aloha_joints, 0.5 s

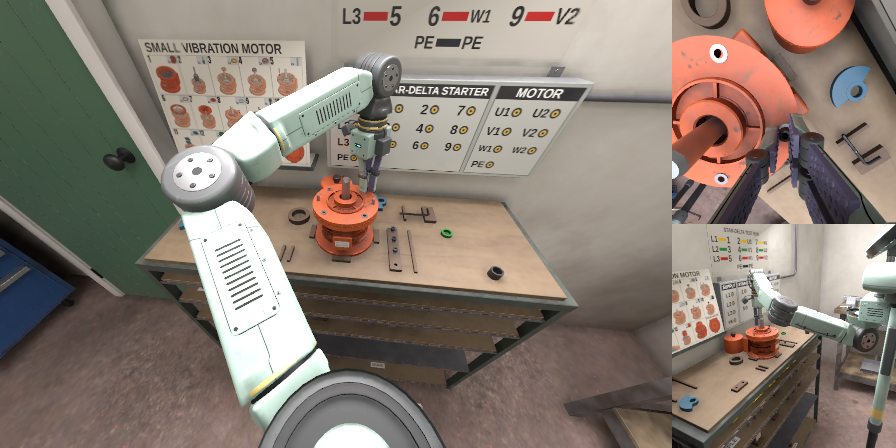R joints -48 110 76 87 70 104 -96, 749 11 163, 0 0 -100, 79 -61 0, 9. Torso joints 619. Base. Head 9 43. Camera 238 12 494, 72 11 -68, 15 -99 0
[-0.838, 1.923, 1.333, 1.511, 1.218, 1.814, -1.678, 0.08, 0.619, 0.000, 0.000, 0.000, 0.153, 0.754]

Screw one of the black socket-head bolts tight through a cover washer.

[-0.823, 1.877, 1.283, 1.504, 1.270, 1.864, -0.618, 0.06, 0.619, 0.000, 0.000, 0.000, 0.152, 0.754]
